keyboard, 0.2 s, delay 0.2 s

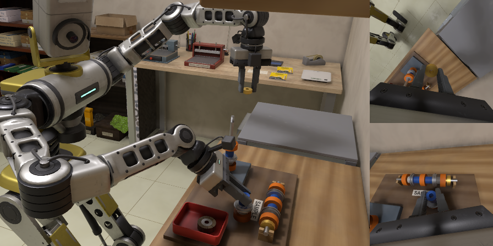R 151 479 649, 76 64 -8, -10 0 -100, 22. L 196 319 971, 0 100 0, 99 0 14, 29. Base. Camera 554, 1 41 91, 100 -2 0

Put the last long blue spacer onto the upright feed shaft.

R> a1 r34 w15 x22 L> x29
